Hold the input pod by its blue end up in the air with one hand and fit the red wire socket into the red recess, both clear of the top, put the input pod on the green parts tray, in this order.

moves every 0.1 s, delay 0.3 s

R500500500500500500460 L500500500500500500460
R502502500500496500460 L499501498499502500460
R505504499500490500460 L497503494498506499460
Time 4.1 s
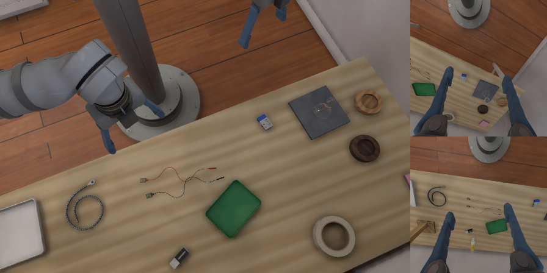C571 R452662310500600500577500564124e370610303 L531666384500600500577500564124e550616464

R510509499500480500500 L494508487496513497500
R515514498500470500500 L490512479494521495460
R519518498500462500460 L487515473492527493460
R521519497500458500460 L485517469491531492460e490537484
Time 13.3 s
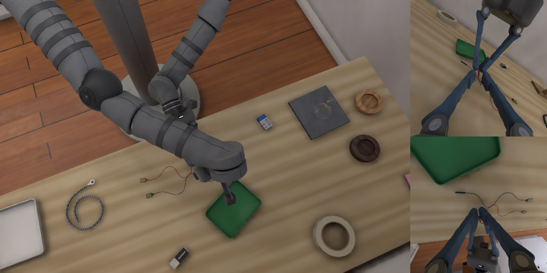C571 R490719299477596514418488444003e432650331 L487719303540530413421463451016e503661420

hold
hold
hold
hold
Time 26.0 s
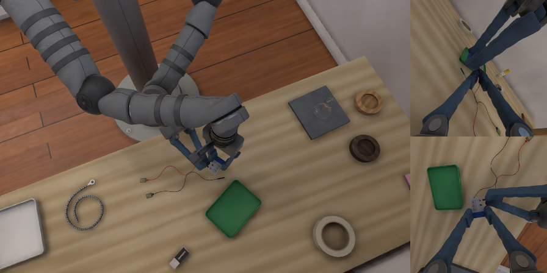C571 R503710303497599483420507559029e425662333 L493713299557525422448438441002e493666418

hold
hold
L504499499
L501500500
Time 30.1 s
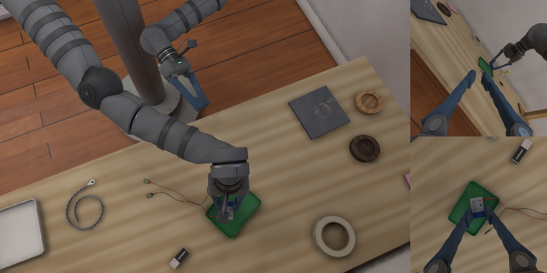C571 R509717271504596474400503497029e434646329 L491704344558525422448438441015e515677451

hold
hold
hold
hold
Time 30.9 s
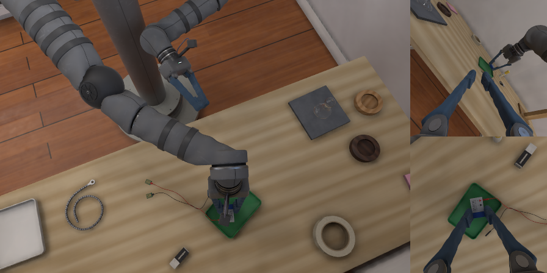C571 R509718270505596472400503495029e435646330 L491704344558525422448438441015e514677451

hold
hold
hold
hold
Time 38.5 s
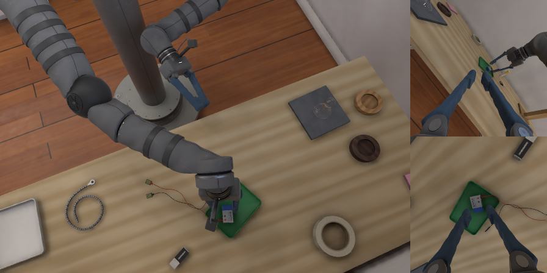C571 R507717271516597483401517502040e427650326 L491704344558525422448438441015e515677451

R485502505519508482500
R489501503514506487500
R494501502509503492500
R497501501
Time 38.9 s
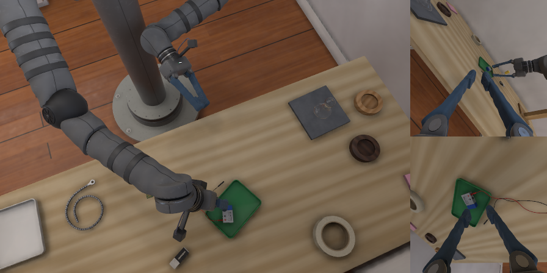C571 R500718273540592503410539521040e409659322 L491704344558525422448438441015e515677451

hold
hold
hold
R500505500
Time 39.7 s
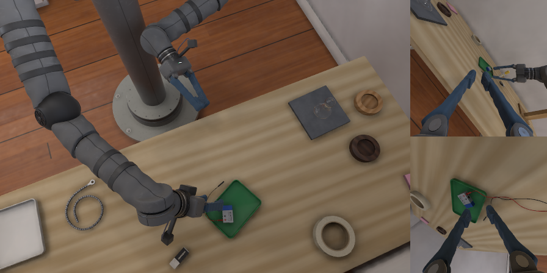C571 R498719274549587510415544528040e403662322 L491704344558525422448438441015e515677451

R500511500
R500507500
R500503501
R498502505
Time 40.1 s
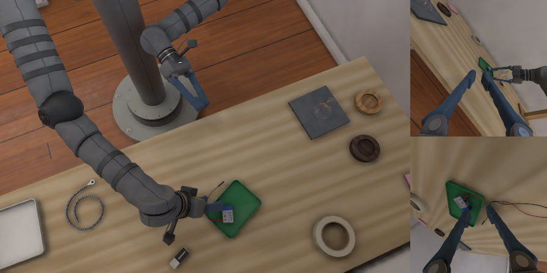C571 R498724274549587510415544528040e405663323 L491704344558525422448438441015e515677451

R497502510
R495503516
R494502519
R492502521
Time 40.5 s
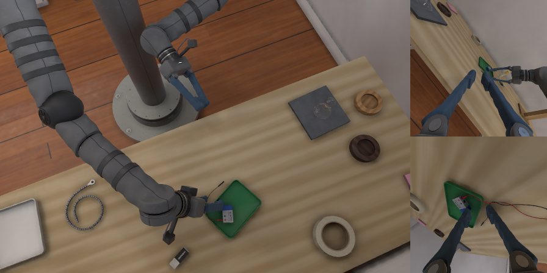C571 R498725275549587510415544528039e404664324 L491704344558525422448438441015e515677451

R492502522
R492502522
R492503522
R492502522
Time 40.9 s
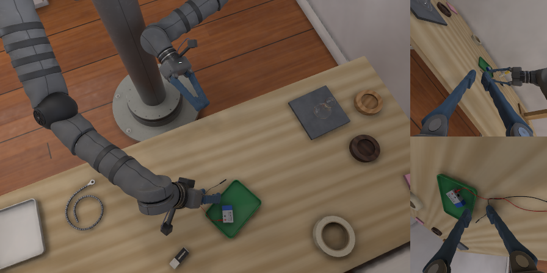C571 R496725280549587509415545528039e399667325 L491704344558525422448438441015e515677451

R493502522
R493502522
R492502521
R492503520
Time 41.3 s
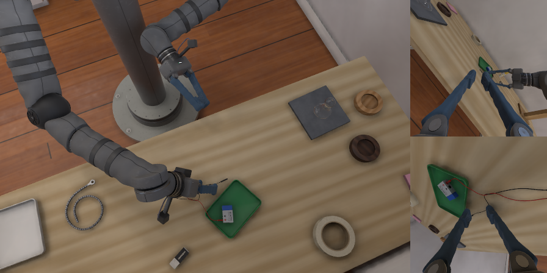C571 R494725287549587509415545528039e392671326 L491704344558525422448438441015e515677451

R494502518
R496502513
hold
hold
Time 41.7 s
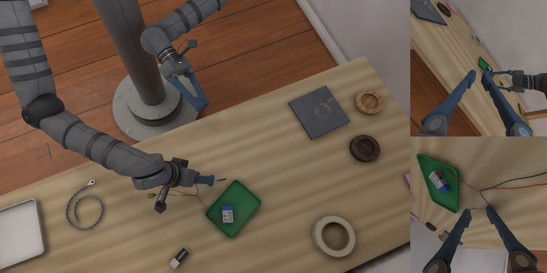C571 R492725293549587509415545528039e387673327 L491704344558525422448438441015e515677451

hold
hold
hold
hold
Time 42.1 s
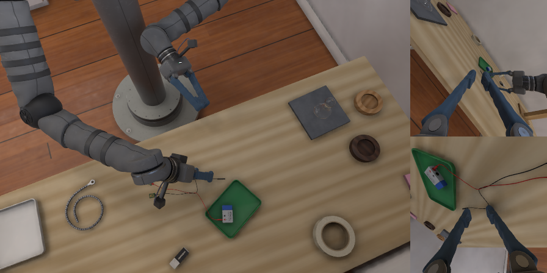C571 R491725296549587510415545528039e385674328 L491704344558525422448438441015e515677451

hold
hold
hold
hold
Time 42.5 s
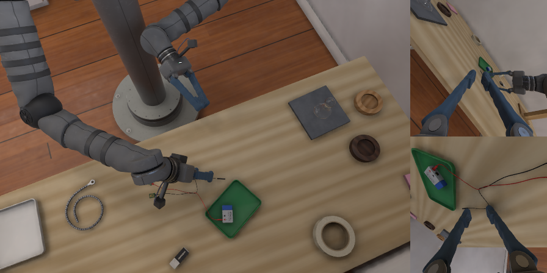C571 R491725296549587510415545528039e385674328 L491704344558525422448438441015e515677451

hold
R499497501
R499491501
R498479499
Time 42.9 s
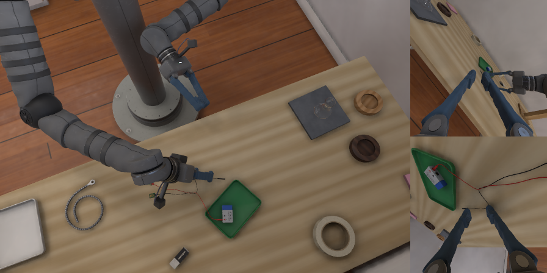C571 R491725296549587510415545528039e385674328 L491704344558525422448438441015e515677451

R496467498
R490457495
R484452492
R481453491
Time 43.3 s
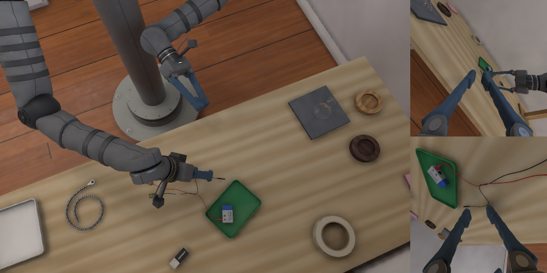C571 R491721296549587510415544528040e385673327 L491704344558525422448438441015e515677451

R482458492
R486468494
R490478495
R494488498
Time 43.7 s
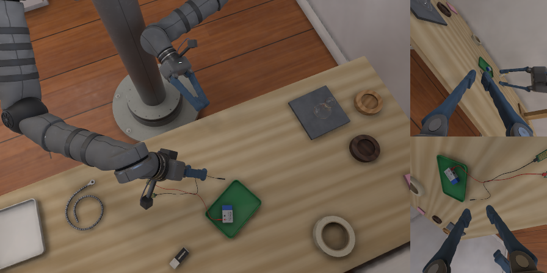C571 R485705294549587510415545528040e380667322 L491704344558525422448438441015e515677451

hold
hold
R500500500
hold
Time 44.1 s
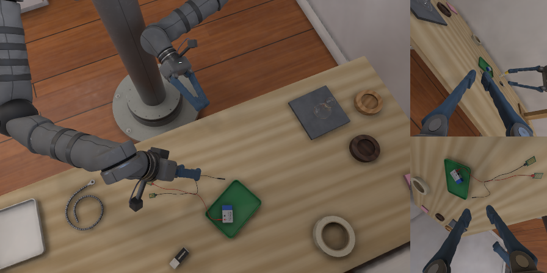C571 R482698292549587510415544528040e377663319 L491704344558525422448438441015e515677451

hold
hold
hold
hold
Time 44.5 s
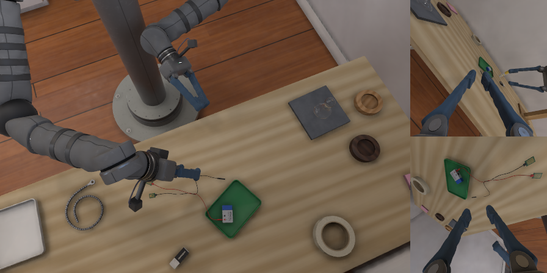C571 R482698292549587510415544528040e376662318 L491704344558525422448438441015e515677451

hold
hold
hold
hold
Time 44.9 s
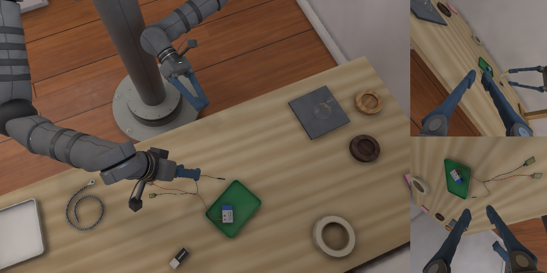C571 R482698292549587510415544528040e376662318 L491704344558525422448438441015e515677451

hold
hold
hold
hold
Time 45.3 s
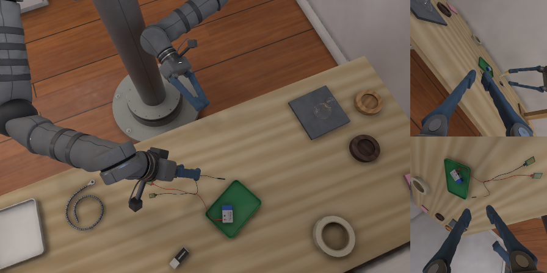C571 R482698292549587510415544528040e376662318 L491704344558525422448438441015e515677451

done
